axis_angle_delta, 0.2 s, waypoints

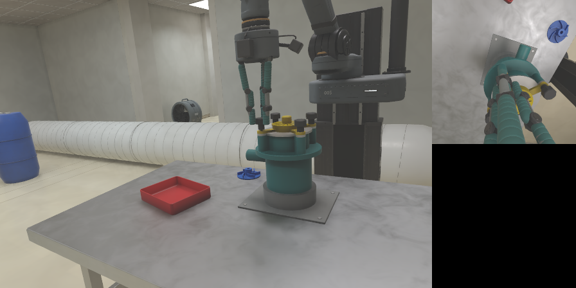R 568 -96 992, 0 0 -100, -49 -87 0, 25. Camera 1204 192 1104, -81 -54 -23, -54 84 -9

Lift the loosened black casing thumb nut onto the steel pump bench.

position: 0.0 0.0 0.1; rotation: 0.02 0.00 1.00 29.5; gripper: 1.6
